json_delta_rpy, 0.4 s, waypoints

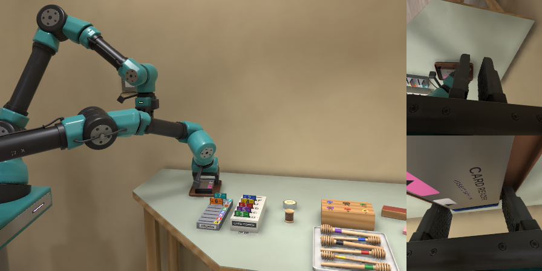R 735 327 826, 5 56 -83, -100 9 0, 70. L 501 371 1041, 0 0 -100, 21 98 0, 15. Camera 818 -1135 1298, -6 98 -20, 100 6 -2

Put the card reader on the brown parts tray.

{"right": {"position": {"x": -3.7, "y": -4.9, "z": 49.2}}, "left": {"position": {"x": 0.0, "y": -0.1, "z": 0.0}}}
